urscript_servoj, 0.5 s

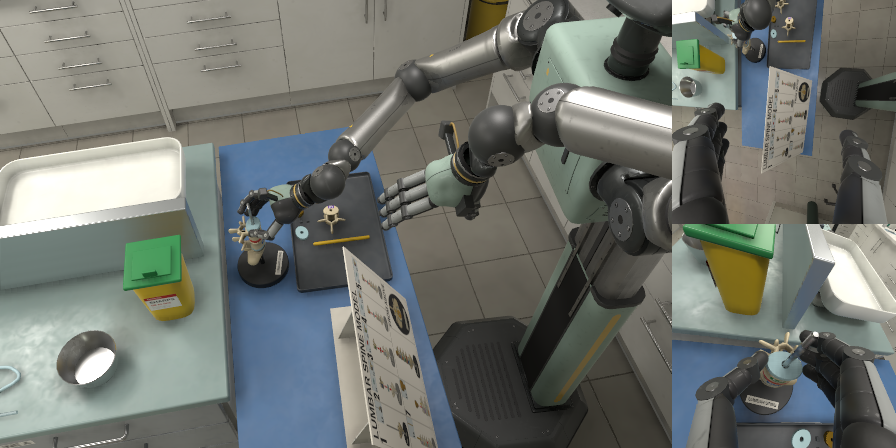R joints 46 30 -65 90 -6 -64 146, 733 -141 205, 80 -10 -59, 11 -94 31, 35, tips 0 -27 145, 23 26 146, 0 25 147, -23 29 147. L joints 1 142 35 138 -34 38 -172, 394 147 541, 25 -26 -93, -97 -4 -25, 126, tips 0 76 145, 23 -74 147, 0 -74 147, -23 -74 147. Torso joints 933. Base. Camera 572 718 1274, -3 -61 -79, -99 10 -4
servoj([0.8005, 0.5268, -1.1416, 1.5629, -0.1094, -1.1150, 2.5417]) # right
rq_move(184) # right
set_thumb([0.000, -0.027, 0.145]) # right
set_index([0.023, 0.026, 0.146]) # right
set_middle([0.000, 0.025, 0.147]) # right
set_ring([-0.023, 0.029, 0.147]) # right
servoj([0.0115, 2.4796, 0.6023, 2.4005, -0.5989, 0.6579, -3.0080]) # left
rq_move(0) # left
set_thumb([0.000, 0.076, 0.145]) # left
set_index([0.023, -0.074, 0.147]) # left
set_middle([0.000, -0.074, 0.147]) # left
set_ring([-0.023, -0.074, 0.147]) # left
set_torso([0.933])
set_base([0.000, 0.000, 0.0000])

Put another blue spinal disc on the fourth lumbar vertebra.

servoj([0.8021, 0.5280, -1.1587, 1.5529, -0.0960, -1.1044, 2.5446]) # right
rq_move(181) # right
set_thumb([0.000, -0.028, 0.145]) # right
set_index([0.023, 0.027, 0.146]) # right
set_middle([0.000, 0.026, 0.147]) # right
set_ring([-0.023, 0.030, 0.147]) # right
servoj([0.0103, 2.4800, 0.6021, 2.4002, -0.5986, 0.6571, -3.0082]) # left
set_base([0.000, 0.000, 0.0002])
